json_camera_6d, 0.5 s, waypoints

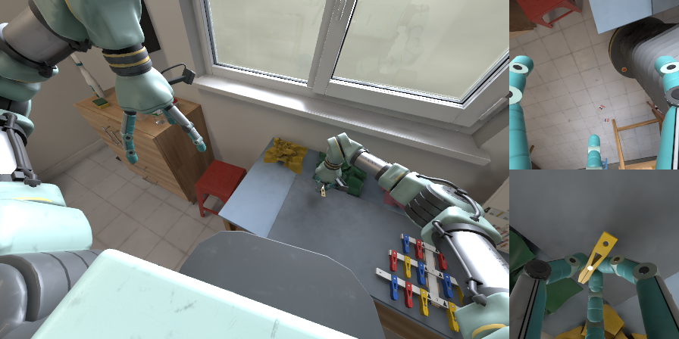R 292 79 741, 4 65 76, -98 -13 16, 12, tips 0 -18 146, 9 8 144, -9 8 144. L -199 -69 394, 0 65 76, 96 21 -18, 142, tips 0 82 147, 71 -41 147, -71 -41 147. Base. Camera 675, 0 -64 -76
{"right": {"position": [0.292, 0.079, 0.741], "rotation": [-0.201, 0.752, -0.628, -0.979, -0.128, 0.159], "gripper": 0.012, "thumb": [0.000, -0.018, 0.146], "index": [0.009, 0.008, 0.144], "middle": [-0.009, 0.008, 0.144]}, "left": {"position": [-0.199, -0.069, 0.394], "rotation": [0.280, -0.733, 0.620, 0.960, 0.212, -0.182], "gripper": 0.142, "thumb": [0.000, 0.082, 0.147], "index": [0.071, -0.041, 0.147], "middle": [-0.071, -0.041, 0.147]}, "base": [0.000, 0.000, 0.000]}

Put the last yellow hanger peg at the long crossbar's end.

{"right": {"position": [0.331, 0.169, 0.663], "rotation": [0.687, 0.555, -0.469, -0.726, 0.557, -0.404], "gripper": 0.000, "thumb": [0.000, -0.008, 0.142], "index": [0.009, 0.001, 0.143], "middle": [-0.010, 0.002, 0.143]}, "left": {"position": [-0.199, -0.069, 0.394], "rotation": [0.280, -0.734, 0.619, 0.960, 0.213, -0.181], "gripper": 0.142, "thumb": [0.000, 0.082, 0.147], "index": [0.071, -0.041, 0.147], "middle": [-0.071, -0.041, 0.147]}, "base": [0.000, 0.000, 0.000]}
